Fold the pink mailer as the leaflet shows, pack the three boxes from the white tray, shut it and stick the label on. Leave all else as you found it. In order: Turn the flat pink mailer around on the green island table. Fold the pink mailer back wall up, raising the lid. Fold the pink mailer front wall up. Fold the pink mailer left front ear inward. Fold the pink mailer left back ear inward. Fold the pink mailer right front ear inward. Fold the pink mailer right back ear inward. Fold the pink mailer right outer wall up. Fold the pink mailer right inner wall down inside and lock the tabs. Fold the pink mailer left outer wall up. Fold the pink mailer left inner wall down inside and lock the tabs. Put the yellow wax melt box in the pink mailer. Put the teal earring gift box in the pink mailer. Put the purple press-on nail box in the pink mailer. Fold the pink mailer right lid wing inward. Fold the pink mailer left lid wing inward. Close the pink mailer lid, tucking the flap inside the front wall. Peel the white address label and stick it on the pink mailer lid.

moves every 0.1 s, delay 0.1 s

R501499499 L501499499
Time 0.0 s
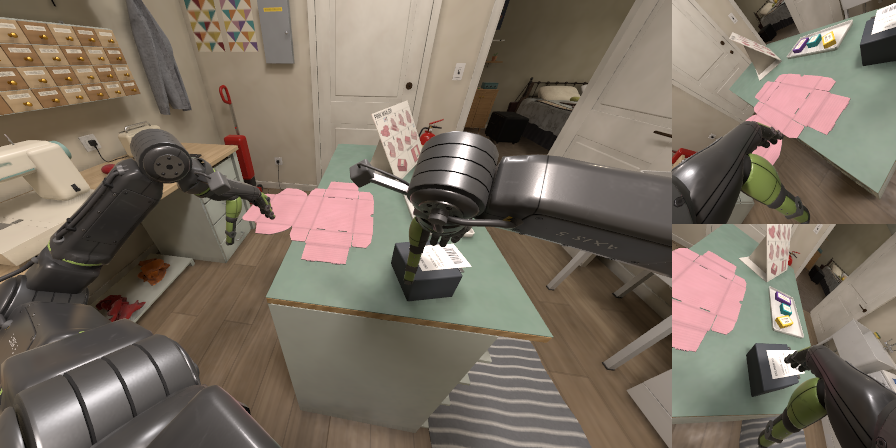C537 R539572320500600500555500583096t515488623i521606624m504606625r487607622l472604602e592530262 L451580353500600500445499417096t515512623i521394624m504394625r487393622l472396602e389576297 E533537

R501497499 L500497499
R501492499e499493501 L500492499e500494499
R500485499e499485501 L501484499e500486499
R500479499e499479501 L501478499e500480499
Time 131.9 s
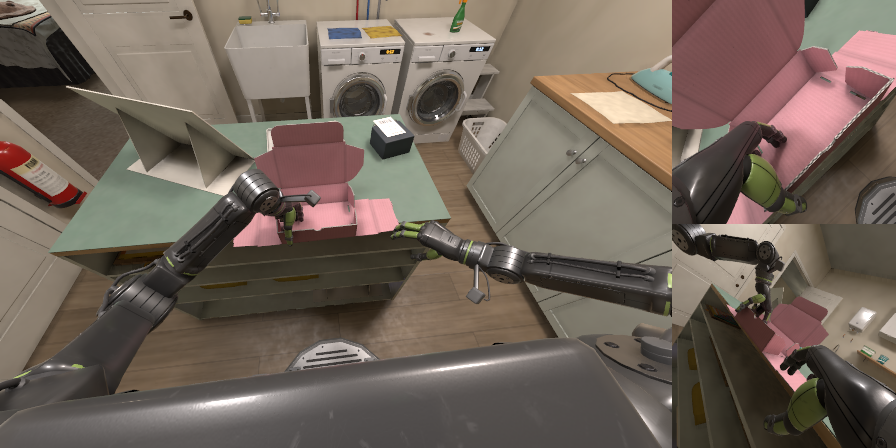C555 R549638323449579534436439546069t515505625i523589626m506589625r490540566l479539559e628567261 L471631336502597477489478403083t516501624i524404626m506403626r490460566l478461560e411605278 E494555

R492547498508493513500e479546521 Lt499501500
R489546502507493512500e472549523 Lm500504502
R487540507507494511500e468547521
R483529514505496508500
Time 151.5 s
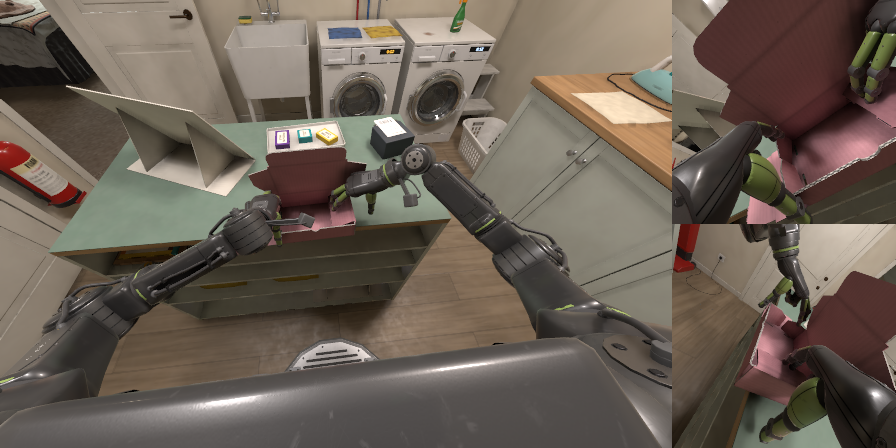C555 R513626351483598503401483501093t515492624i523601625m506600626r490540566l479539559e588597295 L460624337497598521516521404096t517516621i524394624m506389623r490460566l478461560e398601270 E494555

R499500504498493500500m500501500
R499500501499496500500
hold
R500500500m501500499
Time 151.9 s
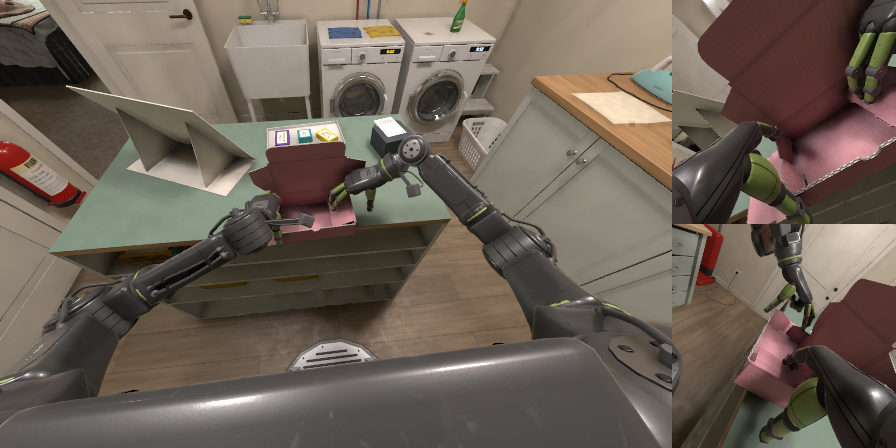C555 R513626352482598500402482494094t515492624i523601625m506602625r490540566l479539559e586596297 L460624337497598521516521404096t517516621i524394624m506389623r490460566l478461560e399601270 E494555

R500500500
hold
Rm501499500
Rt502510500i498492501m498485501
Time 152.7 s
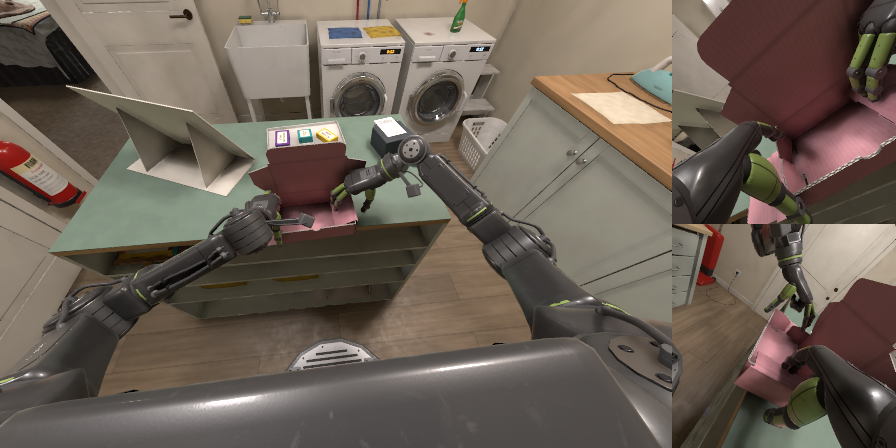C555 R513626352482598500402482494046t519530626i522592626m502589626r490540566l479539559e586596297 L461624337497598521516521404096t517516621i524394624m506389623r490460566l478461560e399601270 E494555

Rt505535488m501485498
Rt504530486
Rt503530485
Rt501528483
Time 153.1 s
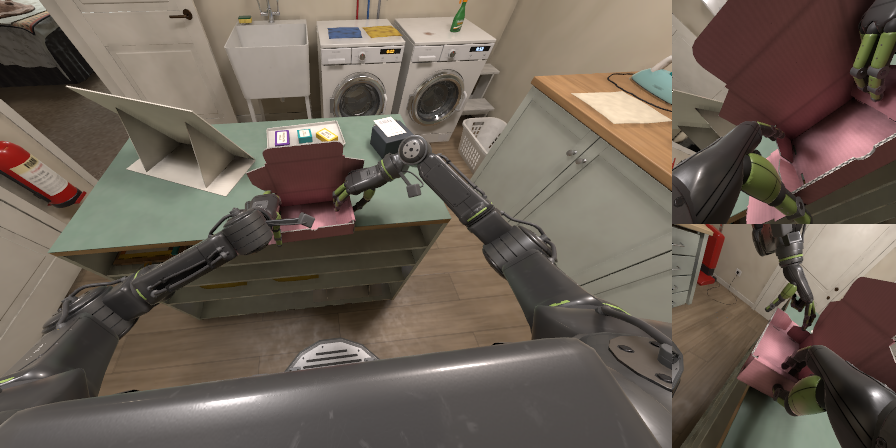C555 R514627352483598500402483494021t523553618i522592626m503584626r490540566l479539559e586596297 L460624337497598521516521403096t517516621i524394624m506386623r490460566l478461560e398601270 E494555

Rt500526482
Rt500525481
R497498499499501500500t499525481
Rt499524480r500500499
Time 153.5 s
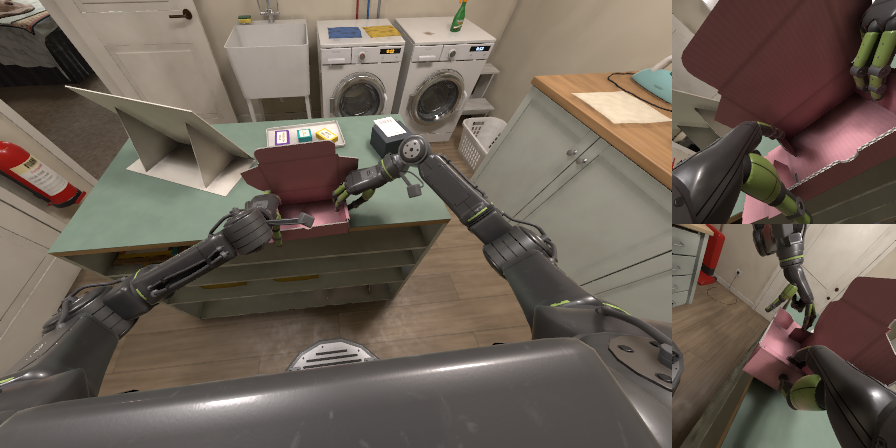C555 R514626352483598499402483494012t521564613i522592626m503589626r490540566l479539559e586596297 L460624337497598520516521403096t517516621i524394624m506384623r490460566l478461560e398601270 E494555

Rt496501497
Rt497500496
R497500499500500498500t498499495
R498500500500500496500t500504493
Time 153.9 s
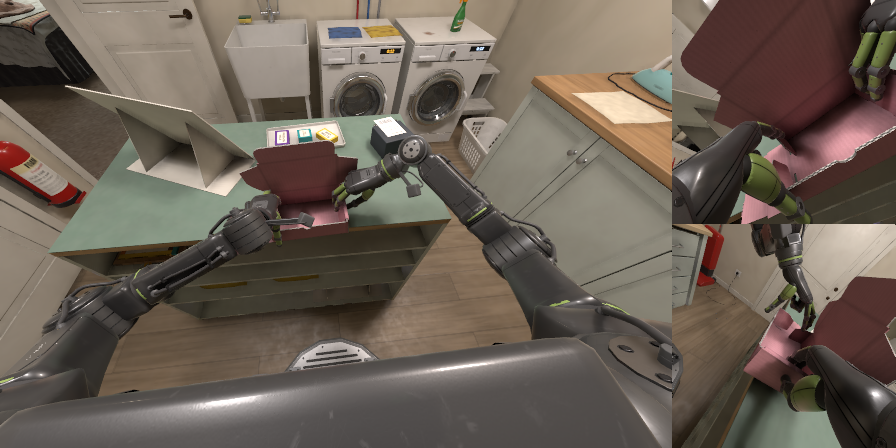C555 R513627352484599499401484494014t518560612i522592626m503586626r490540566l479539559e586596297 L460624337497598520516520403096t517516621i524394624m506384623r490460566l478461560e399601270 E494555

R498501499501499493500t502509493
R497503499501499490500t503514492
R496504499500499490500
R496502499500499492500t502509498
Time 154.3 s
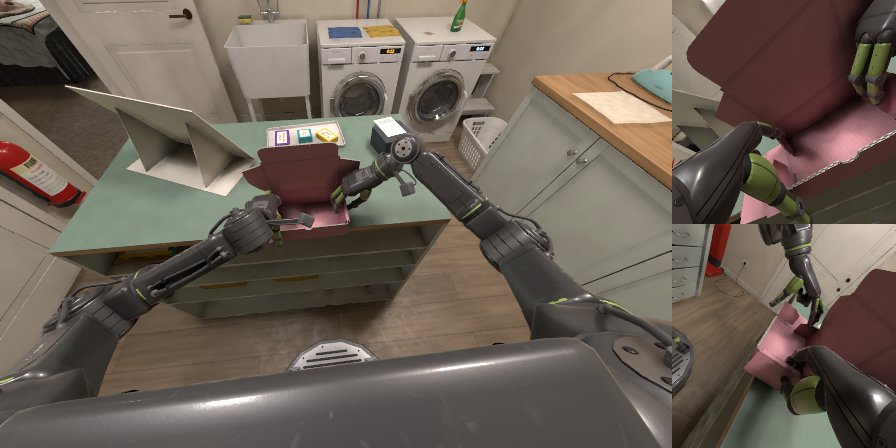C555 R513628352496600500400496492014t519560613i522592626m503587626r490540565l479539559e583594300 L460624337497598520516520403096t517516621i524394624m506384623r490460566l478461560e398601270 E494555

R497501498500499494500t503512496
Rt503513495
Rt504517490
Rt505520485
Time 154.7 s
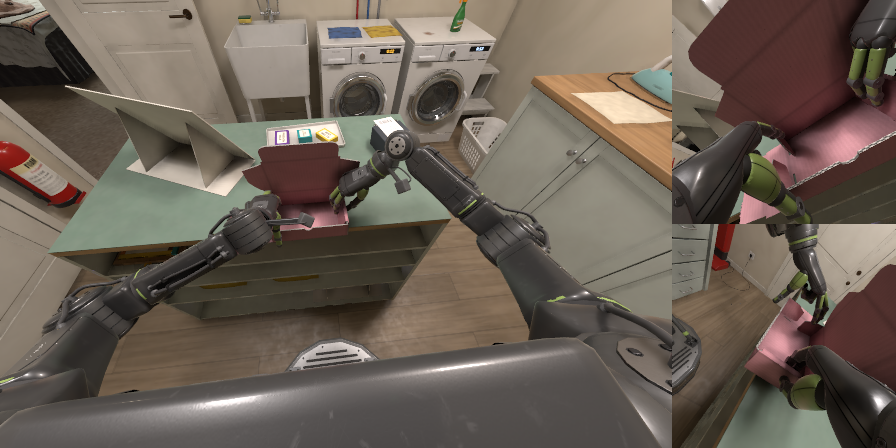C555 R513628352499600500400499492014t519562616i522592626m503588626r490540565l479539559e583593301 L460624337497598520516520403096t517516621i524394624m506384623r490460566l478461560e398601270 E494555

Rt506520480
hold
hold
R498502499
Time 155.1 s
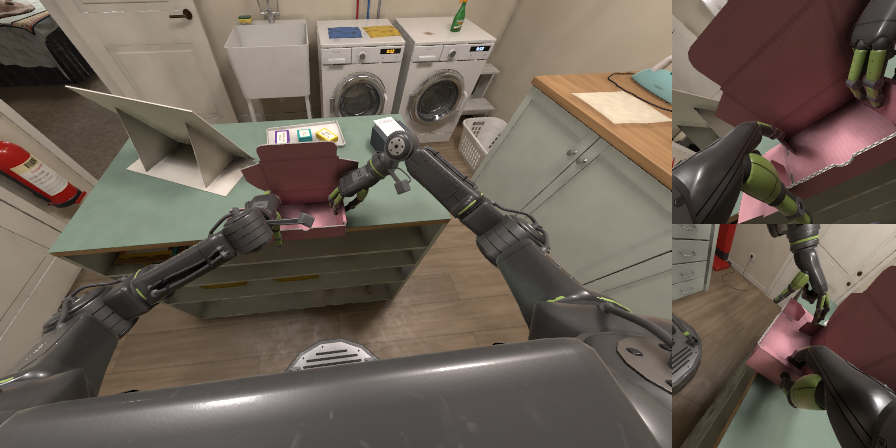C555 R513628352499600501400499491012t521565612i522593626m504591625r490540565l479539559e583593301 L460624337497598520516520403096t517516621i524394624m506384623r490460566l478461560e398601270 E494555

Rt496482509i502501500m503498500
Rt496487507i501493500m502491499r500500498l500500498
R498502499t498500500i501485500m502484497r500500497
R497502499t501515491i500482500m500481497l501500497
R498502498t502518490i500486500m500483497r500500497l501501497
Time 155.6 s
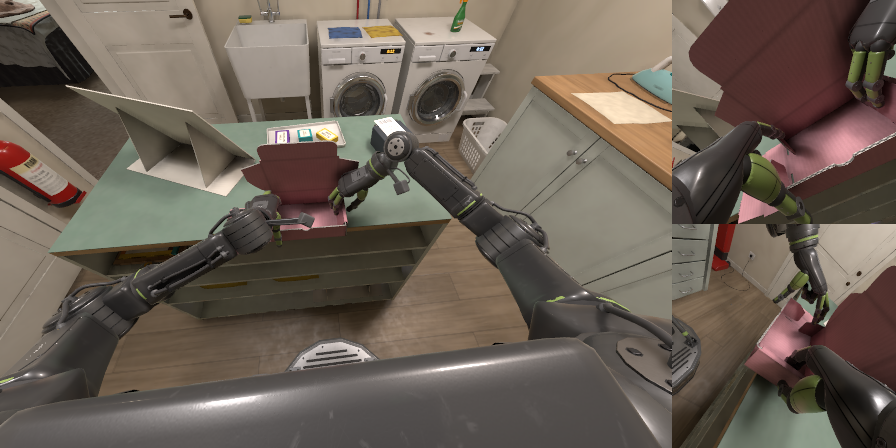C555 R512628352499600501400499492013t518557616i523586626m506585625r491540563l479539558e582593301 L460624337497598520516520403096t517516621i524394624m506384623r490460566l478461560e399601270 E494555

R498503498i499487499m500484497r500500497
R497503498499501499500t501517491l500500498
R496504498t502518489m500486497r499500497l500500498
R495505498t502521488i499489498m500486496l500500498
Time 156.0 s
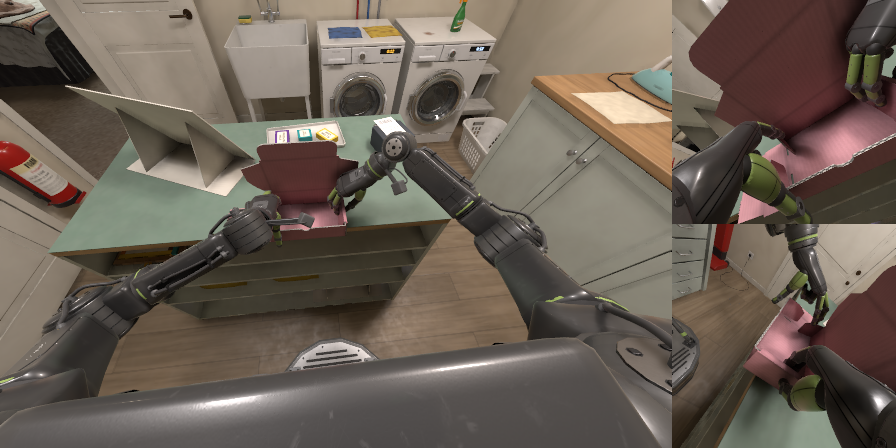C555 R511628352499600501400499493007t518558617i523580626m506580625r491540560l479540555e582593301 L460624337497598520516520403096t517516621i524394624m506384623r490460566l478461560e398601270 E494555

R493505498t502523489i499489498m500485497r500501498l500501498
R493505497499501499500m500485496l500501498
R494505497t502522488i500488498
R494507497m500483495r499501499
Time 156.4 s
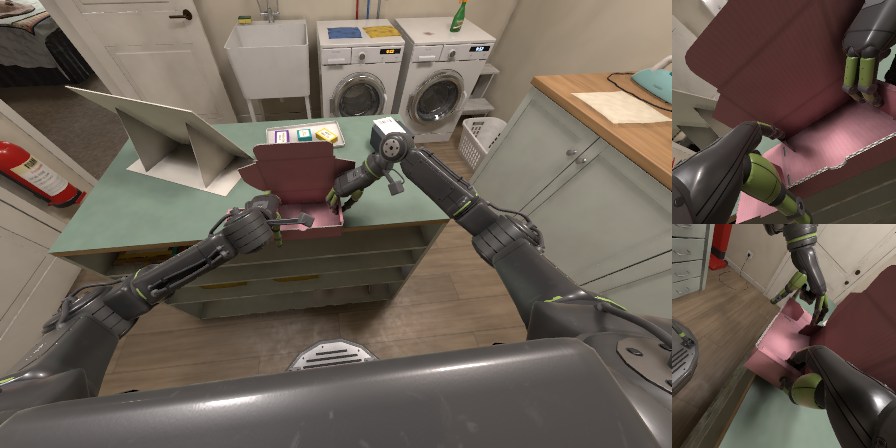C555 R510628352499600501400499494003t517561619i523579626m506579625r491540557l479541552e581594302 L460625337497598520516520403096t517516621i524394624m506384623r490460566l478461560e398601270 E494555

R493507497t503522485l500501499
R495507497
Rt502521486i499486498r500502499
R497507497
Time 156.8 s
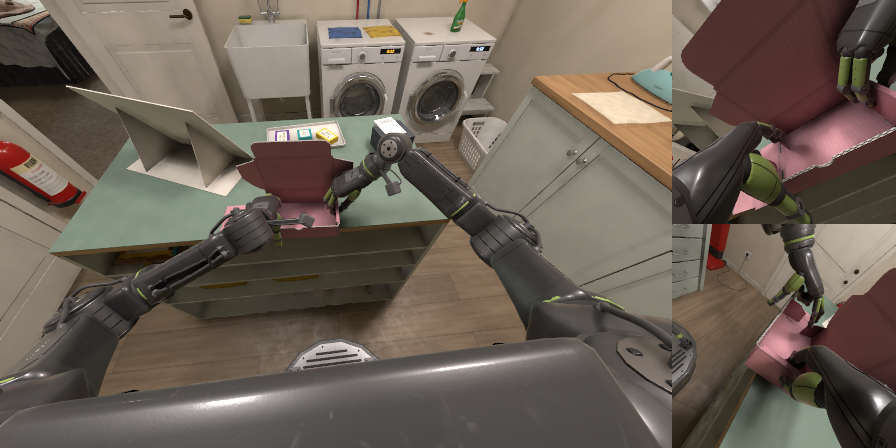C555 R508628352498600501400498494003t518562619i523580626m506580625r490541556l478542551e580594302 L460626337497598518516518403096t517516621i524394624m506393625r490460566l478461560e399601270 E494555

R498507497500501498500
hold
R498507498499500498500
hold
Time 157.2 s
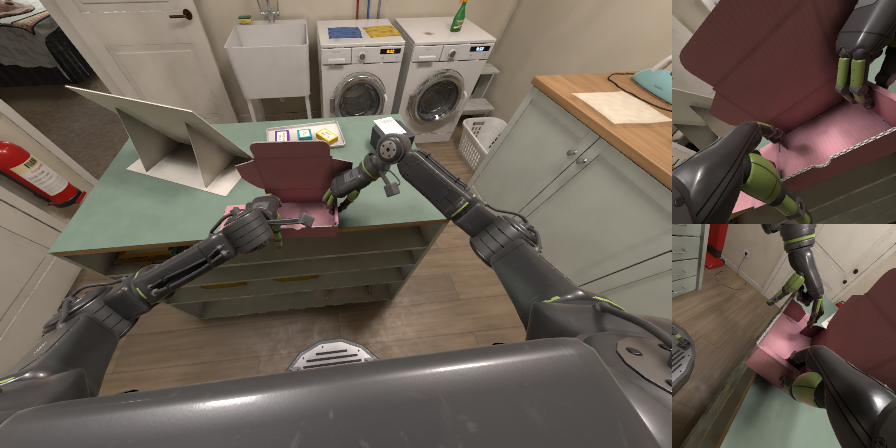C555 R508628351498600501400499495003t518562619i523580626m506580625r490543556l478542551e580594302 L460626337497598518516518403096t517516621i524394624m506393625r490460566l478461560e398601270 E494555

hold
Rt502522485
hold
hold
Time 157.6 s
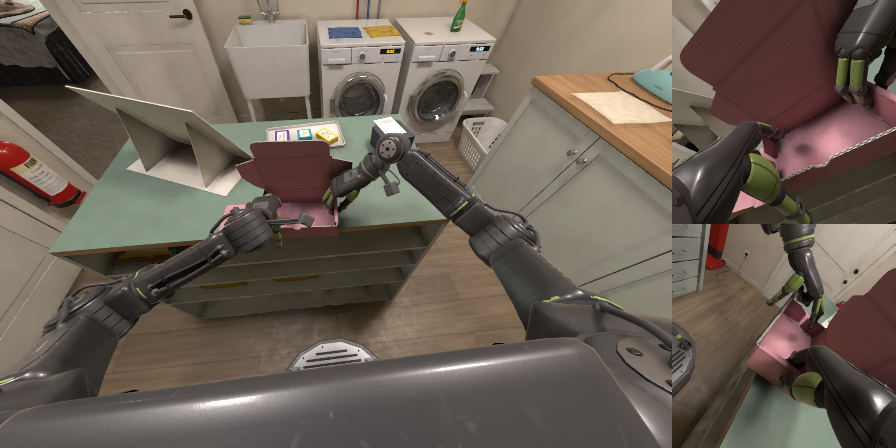C555 R507628352498600501400499494003t518562619i523580626m506580625r490543556l478542551e580594302 L460626337497598517516518403096t517516621i524394624m506393625r490460566l478461560e398601270 E494555

hold
hold
L500495499t499495502i500503501m500503500
L500490499499500500500t498482503i500516501m500512500
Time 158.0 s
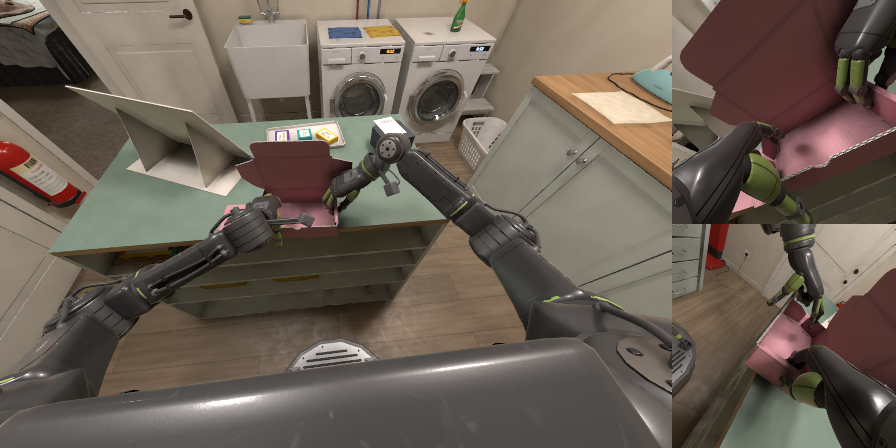C555 R507628352498600501400499494003t518562619i523580626m506580625r490543556l478542551e580594302 L460625337497598517516518403096t517516621i524394624m506393625r490460566l478461560e399601270 E494555

Rt502523484 L500482500
L500477500499502500500t499487501i500512500m500512500
L500478501499505500500t500492500i500511500m500512500
L500484502498509501500t500493500i500511500m500512500
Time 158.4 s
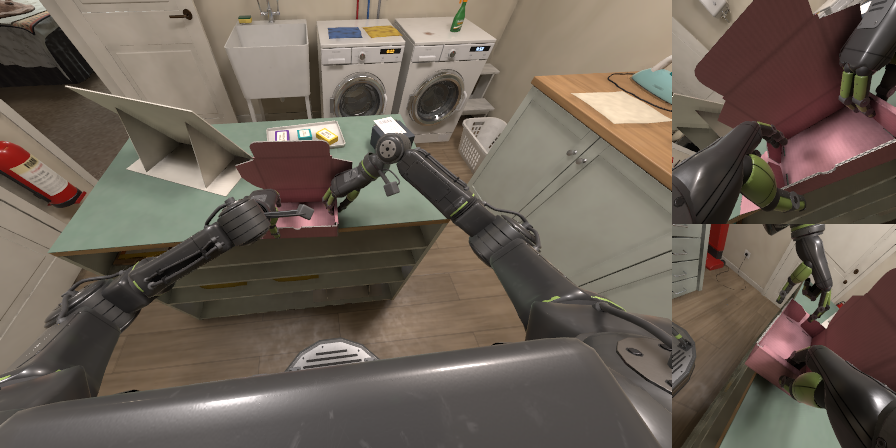C555 R507628352498600501400498494003t518562619i523580626m506580625r490543556l478542551e580594302 L461617337498599516512516402071t515497625i524412625m506409625r490460566l478461560e399598274 E494555

L500491504498513501500t500491500i500505500m500511500
L500496505498515501500t500491500i500504500m500505500
L500498505498517501500t500497500m500504500
L501499505497518501500t500497500
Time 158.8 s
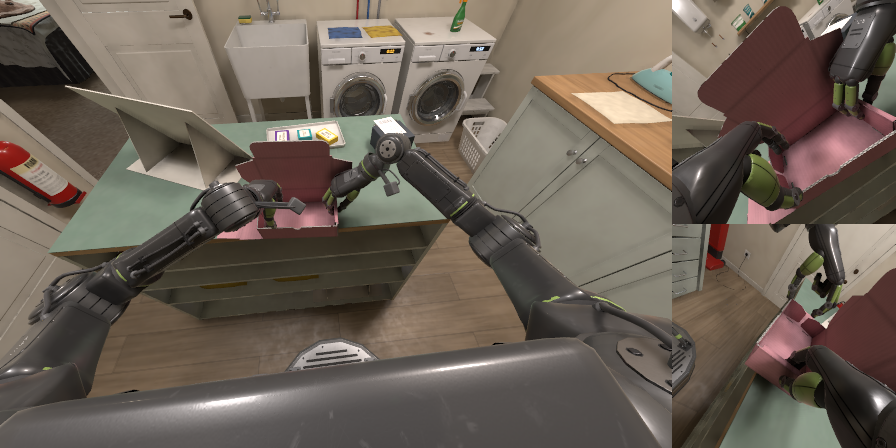C555 R507628352498600501400498494003t518562619i523580626m506580625r490543556l478542551e580594302 L461614339498599513493513401054t515488625i524419625m506419625r490460566l478461560e395594274 E494555

Rt503524483 L500499505497517501500t500500499e489487499
L500499505497517501500t500492499i499504500m500504499r500500498l501500498
L500500505497517501500t500498500i500501500m500502500r500500499l501500500
L501499505498517501500i500499500m500499500
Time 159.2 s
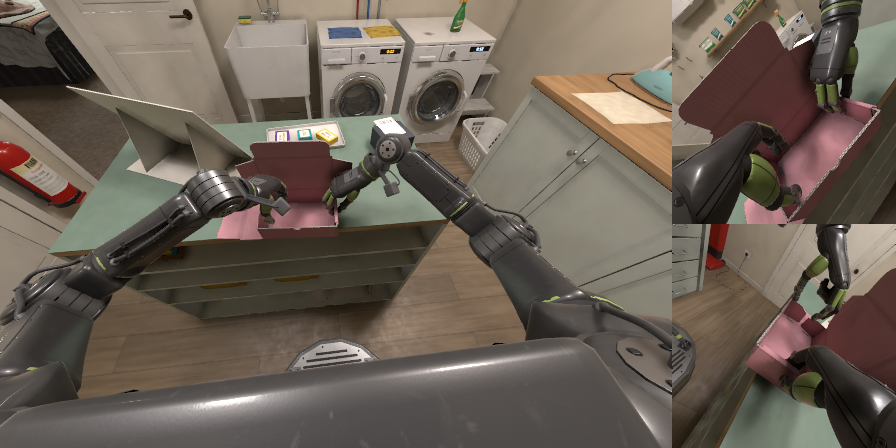C555 R507629351498600501400499494003t518562619i523580626m506580625r490543556l478542551e580594302 L462615341499600508464507407046t515483624i524423626m506423625r490460565l479461559e391589274 E494555

L501498505498517501500r500500501l500500501
L501499505497518501500
L501499505497518501500t500501500
L501499505497517501500
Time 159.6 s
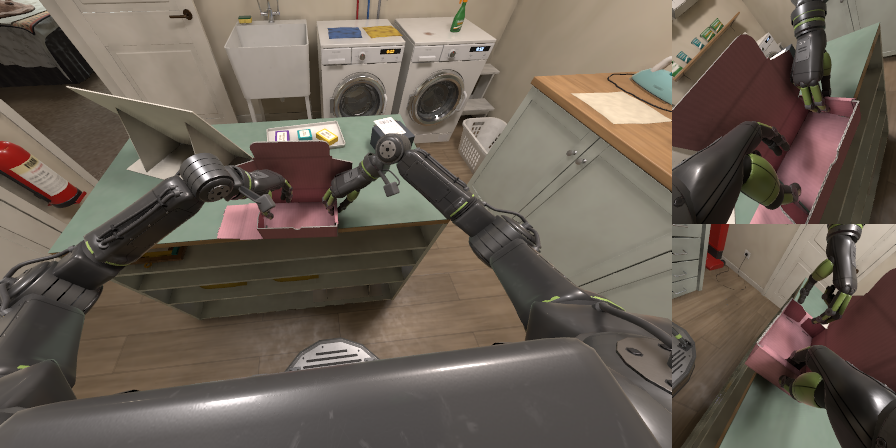C555 R507629351498600501400498494003t518562619i523580626m506580625r490543556l478542551e580594302 L463614344499600504441503420050t515485625i524421625m506420625r490460566l479461560e390585276 E494555

L501499505497517501500
L501499505498517500500
Rt503525482 L502499505498517500500
L502502505498516501500
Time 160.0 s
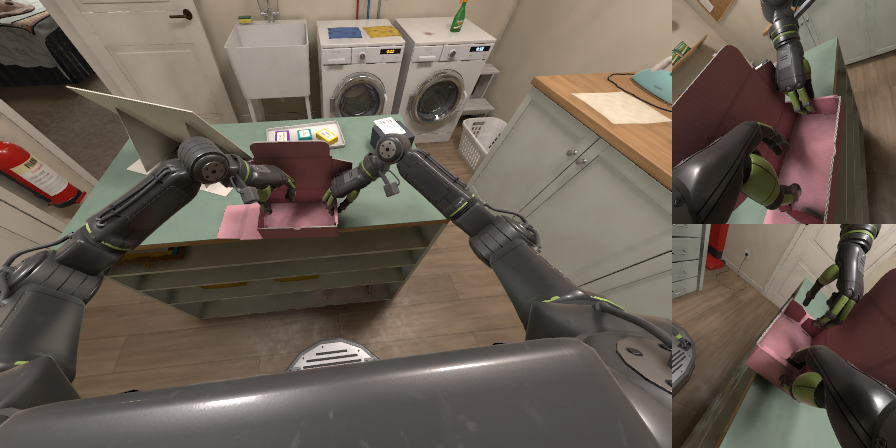C555 R507629351498600501400498494003t518563619i523581626m506580625r490543556l478542551e580594302 L463614345499600501424500435050t515486625i524421625m506420625r490460566l479461560e392583280 E494555

L501509504498513501500
L500516502499509501500
R499507497 L499525500499505501500
L499531500
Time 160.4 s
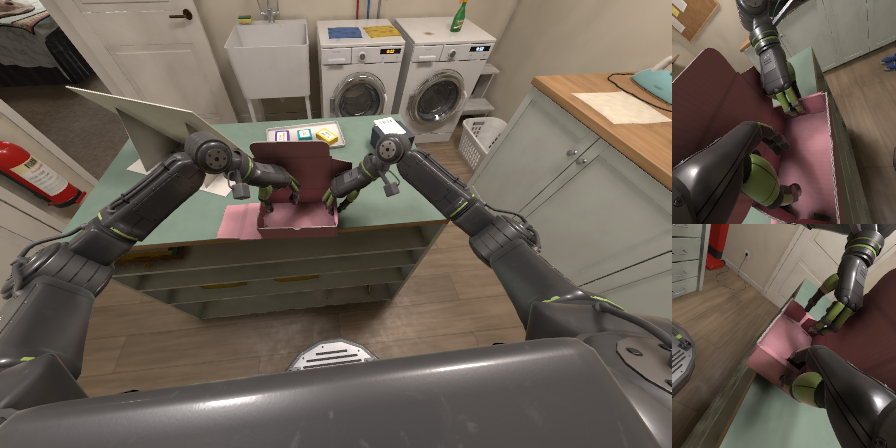C555 R507629351498600501400498494003t518563618i523581626m506580625r490543556l478542551e580594302 L464621347497600498414497450050t515486625i524421625m506420625r490460566l479461560e395585281 E494555

L499531500
L500527499
L499522499
L499517499
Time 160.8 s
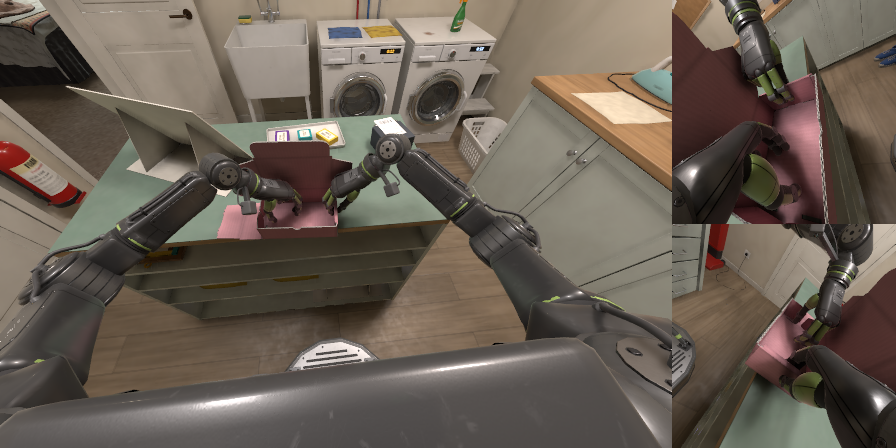C555 R507629351498600501400498494003t518563618i523581626m506580625r490543556l478542551e580594301 L464633347497600498414497450050t515486625i524421625m506420625r490460566l479461560e397590279 E494555

L499512499
Rt503525481 L499512499
hold
hold
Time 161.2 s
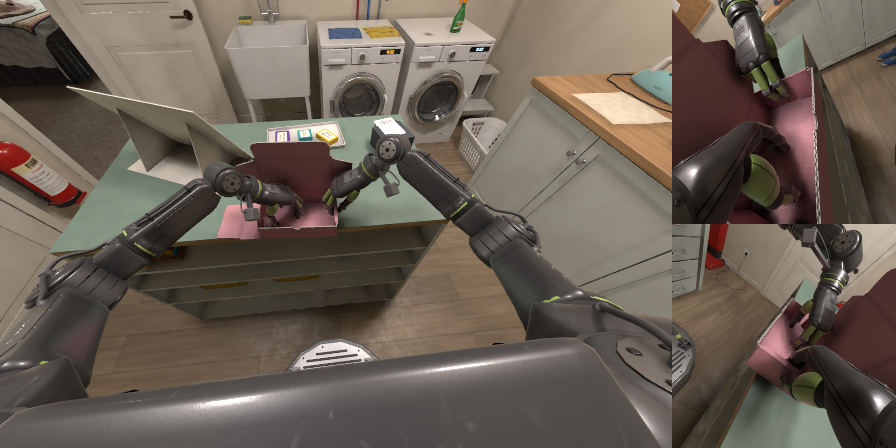C555 R507629352499600501400499495003t518563618i523581626m506580625r490543556l478542551e580594302 L464635348499600500414499450049t515486624i524423625m506422625r490460566l479461560e397591279 E494555

Li499496501
Lt500499500m500497501
Li499495501
R499505498 Lt500498500i499494501m500496501
R499503498 L497512498
R499501498t504526480 Li499493501
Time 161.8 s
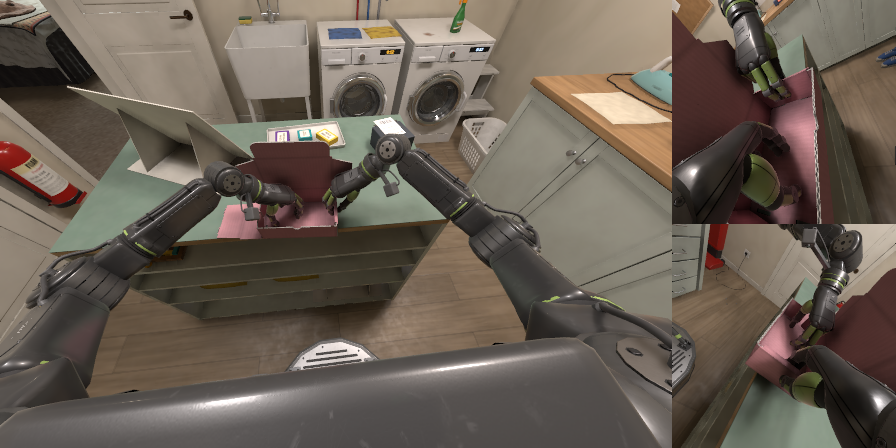C555 R508629352499600501400499495003t518563618i523581626m506581625r490543556l478542551e580594302 L464634348499600500413499450049t515486624i524423625m506422625r490460566l479461560e397591279 E494555

R499498498 Lm501496502
R499498498 Li499492501m501496502
R499498498 Lm501495502
Lt500498500i499492501
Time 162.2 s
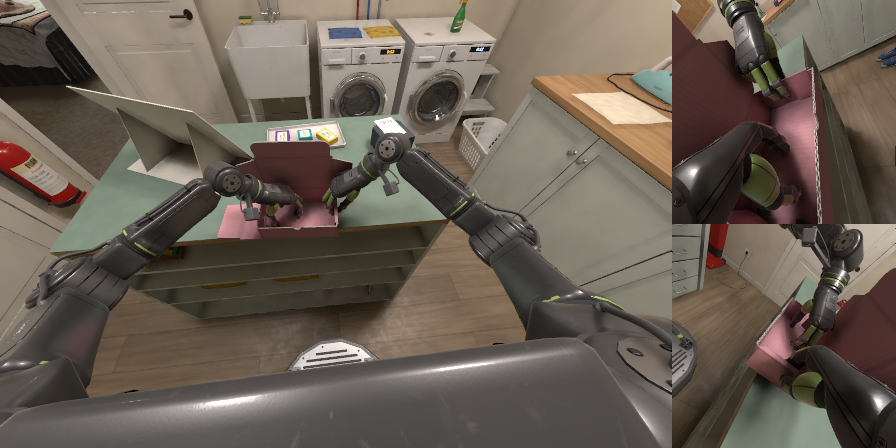C555 R508628352500600500400500495003t518563618i523581626m506581625r490543556l478542551e580594302 L464634348500600500413500450050t515486625i524420625m507422625r490460566l479461560e397591279 E494555

hold
R499500498
R499502498 Lm500494502
R499505498
R499509498
R499512498 Li500495500m500494501
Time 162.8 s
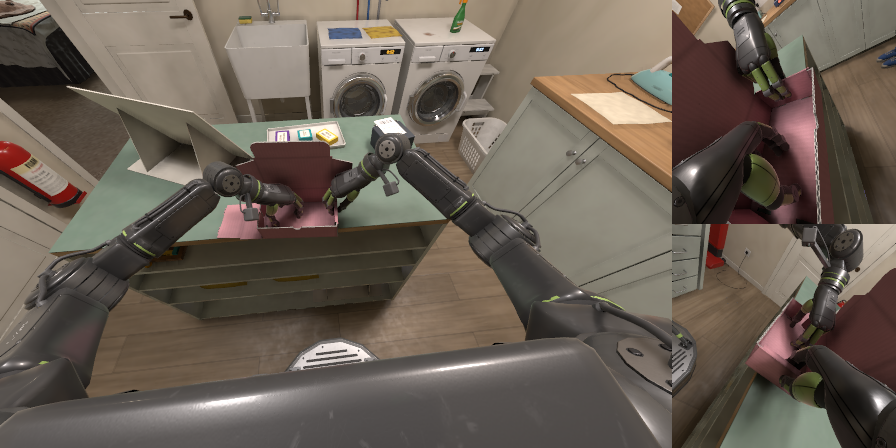C555 R508629352499600501400499495003t518563618i523581626m506581625r490543556l478542551e580594302 L464634348500600500413500450050t515486625i523420626m507421625r490460566l479461560e397591279 E494555

R499515498
R499519498t502518488 Lm500494501
R499522498 Li500496501
R499524498
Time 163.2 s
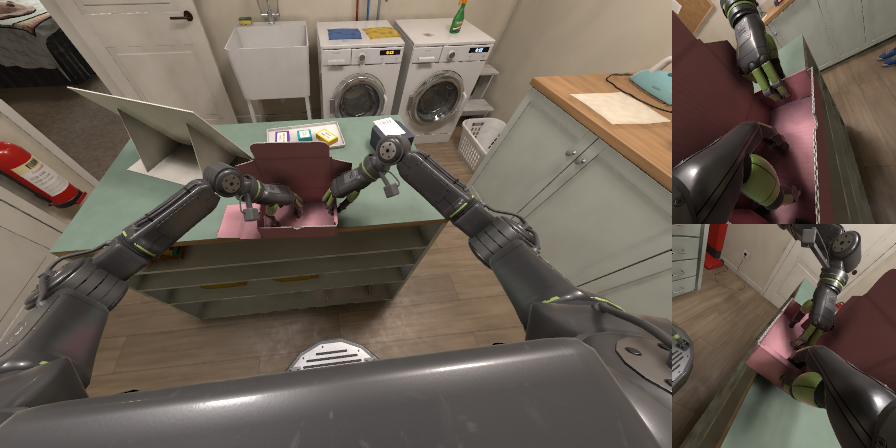C555 R507629353497600502400497494003t518563618i523581625m506580624r490543556l478542551e579595302 L464635349499600500414499450050t515485624i523419625m506421625r490460566l479461560e397591280 E494555

R500524498 L499512499
R500524498 Lt500499499i501497500
hold
Lm500497501
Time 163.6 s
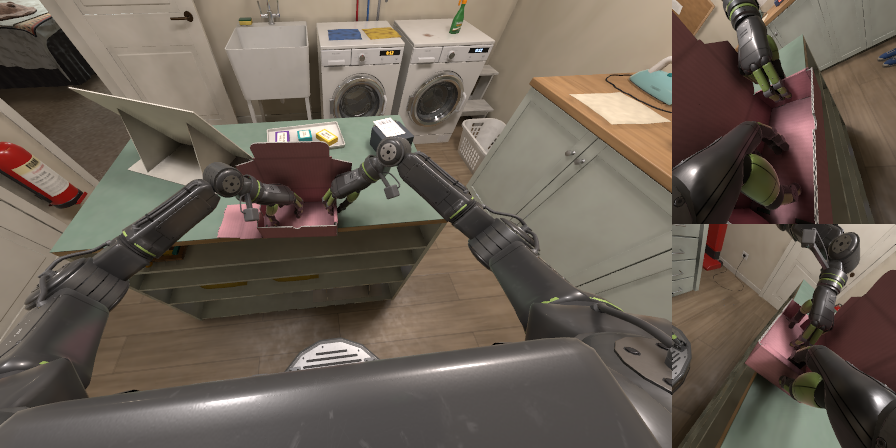C555 R507630353495600502400495494003t518562619i523580625m506579624r490543556l478542551e580595302 L464635349499600501414500449050t515484624i523420625m506419625r490460566l479461560e396591280 E494555

Lt500501501
Lt500502501
R500521498 L498513499i502498501m500497502
R500518498 L498514499m500498502
R499513498 L498515499t500502500
R499508498 L498516498
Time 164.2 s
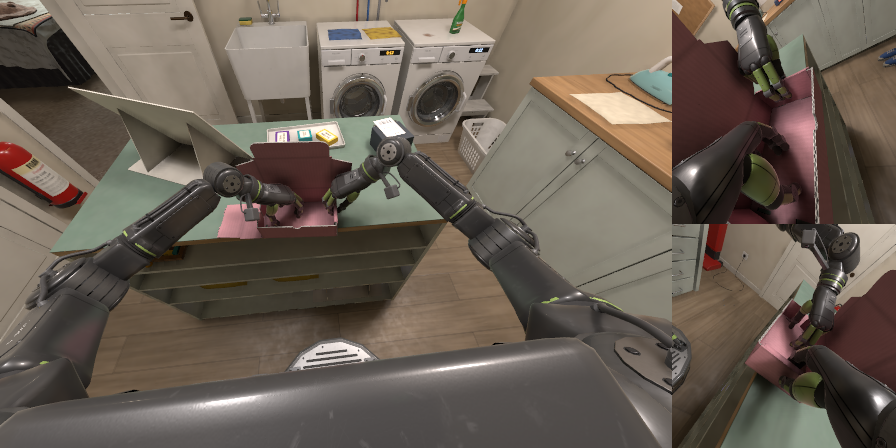C555 R507629353496600502400496494003t518562619i523580625m506579624r490543556l478542551e580595302 L464634349500600501414500450050t516485624i524421626m507420625r490460566l479461560e397591280 E494555

R499504498 Lt499502500
R499499498 Lm499496501
R499495498t502521486
R500492498 Lm499497501
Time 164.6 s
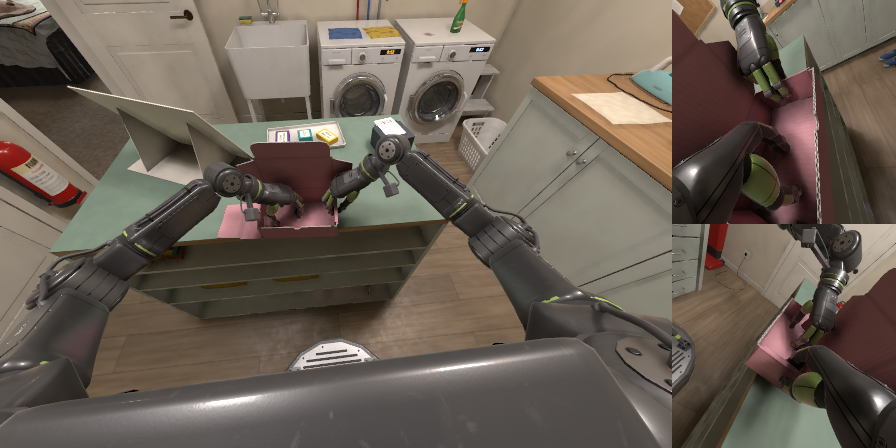C555 R507629351500600500400500495003t518561620i523579625m506579624r490543556l478542551e580594302 L465634348500600501414500450050t516486624i524422626m507420625r490460566l479461560e397591279 E494555

R500491498t502523485i499485497m500482495 Li500495500
R500490499 Lt497500500
hold
R500492500 Lm499498502
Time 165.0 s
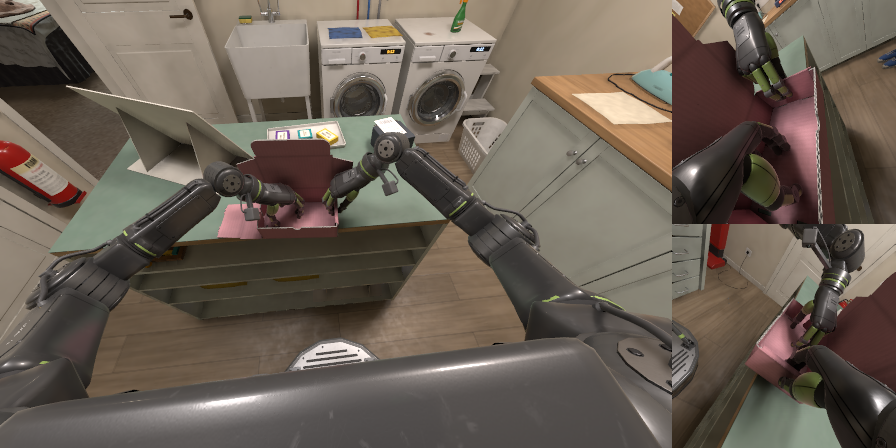C555 R507628351501600500400501494003t518560620i523579625m506578624r490543556l478542551e580593302 L465634348500600500413500450051t516486624i525422625m506420625r490460566l479461560e397591279 E494555

hold
Lt497500500i499494501
L496517497
Li499494501
Lt496500500
Lt496499500i499493501m500499502
hold
R501494500
R501496500
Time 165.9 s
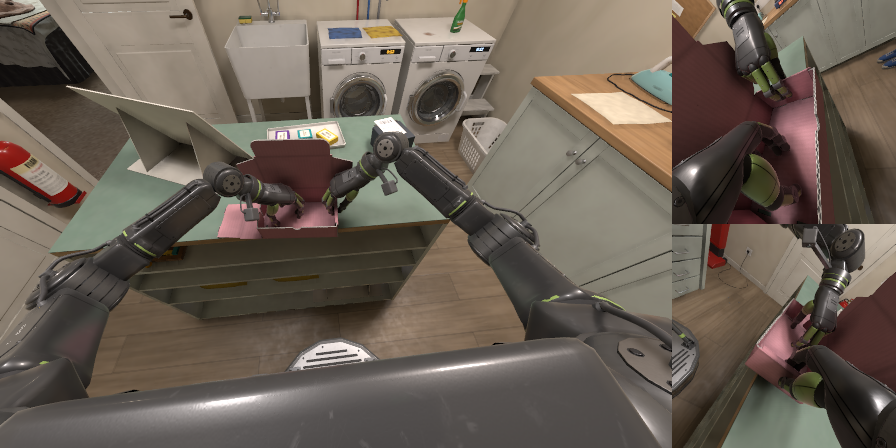C555 R507628351501600500400501494003t518560620i523579625m506578625r490543556l478542551e580593303 L465634348500600501413501450050t514486624i524421626m506420625r490460566l479461560e397591279 E494555

R500498500t503524484 Li498493501
R500500501
R500503500
R500506500 Lm501499501
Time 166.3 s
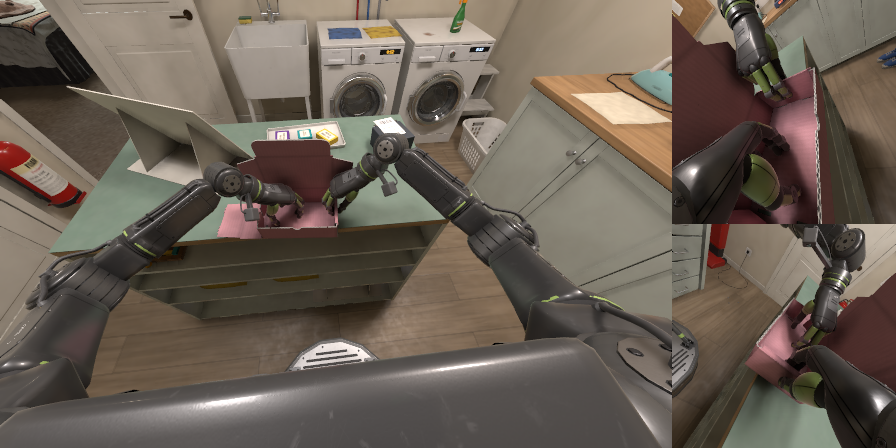C555 R507629351500600500400500494003t518560620i523579625m506578624r490543556l478542551e579594303 L465634348500600501413501450051t514486624i523421626m506420626r490460566l479461560e397591279 E494555

R501509500 Lt499500501i499494500
R501512500 Lm501500501
R500515500
R500517500t502523485i499485498m499482496 Lm501501501
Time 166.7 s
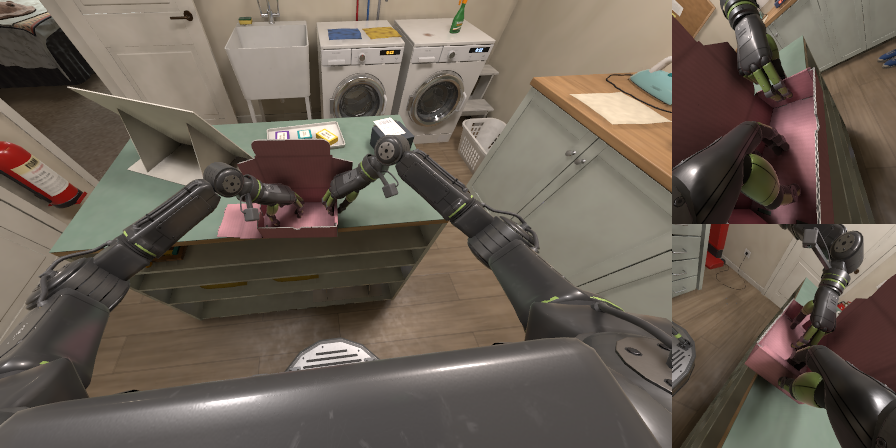C555 R507629352498600502400498494003t518560620i523578625m506578624r490543556l478542551e579595303 L464634349499600501413500450051t514485625i523419626m506419626r490460566l479461560e397591280 E494555

R500519500 Lt500501500
R501520500 Li500496500
Lt500501499
Li500497499m501502500
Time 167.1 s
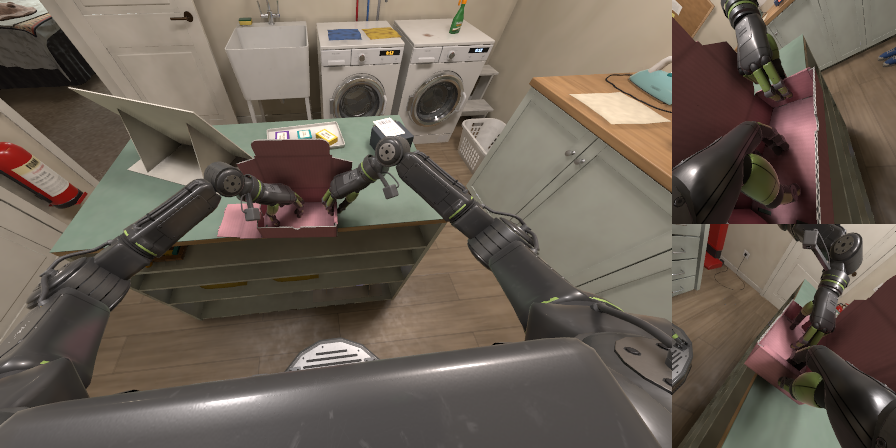C555 R507629352497600502400497494003t518560620i523578625m506577625r490543556l478542551e579595303 L464634349499600501414500450051t514485625i523419626m506419626r490460566l479461560e397591280 E494555

R500520500
Lt501501500i500497500
Lt501499500i500498500
R500522500 Lt501494500i500502500m500503500r500500499l500500499
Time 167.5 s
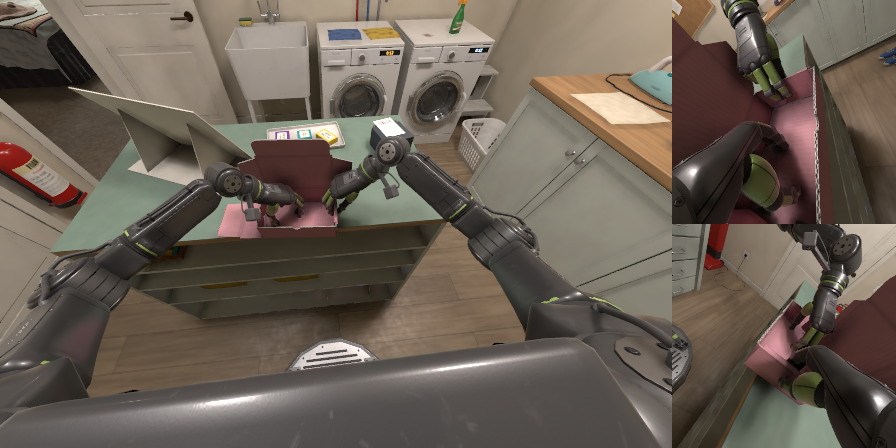C555 R506629352496600502400496494003t518560620i523578625m506577625r490543555l478542551e579595303 L464635349499600501414500450052t514486624i523419625m506420625r490460566l479461560e397591280 E494555

R500524500 Lt501490499i500504500m500505499r500500497l500500497
R500526500 Ll501500497
R500528500e499503499 Lm500504500r500500497
Re499503499 Lt502494500i500506501r500500497l501499497
Lt501498501i501505501m500499501
